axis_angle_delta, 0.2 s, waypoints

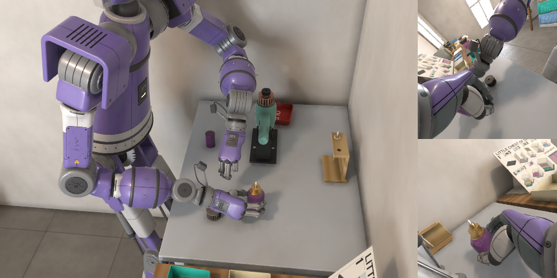R 390 -26 44, 44 77 -47, 87 -50 0, 45, tips 15 17 124, 24 76 125, 6 77 125, -10 43 56. L 285 28 75, 0 0 -100, -13 99 0, 9, tips 16 -35 124, 23 -59 125, 7 -59 125, -10 -42 56. Base. Camera 676 -915 1075, -33 69 -65, 92 39 -5

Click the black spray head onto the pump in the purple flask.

right position: 0.0 0.0 0.0; gripper: 3.0; thumb: 0.2 3.0 -0.8; index: -0.1 -1.5 -0.3; middle: 0.0 -1.4 -0.4; ring: 0.0 0.0 0.0
left position: 2.9 -1.4 3.9; rotation: 0.00 0.00 1.00 9.5; gripper: 0.0; thumb: 0.1 -1.4 -0.4; index: -0.1 0.7 -0.3; middle: 0.0 0.7 -0.3; ring: 0.0 0.0 0.0
base: 0.0 0.0 0.0
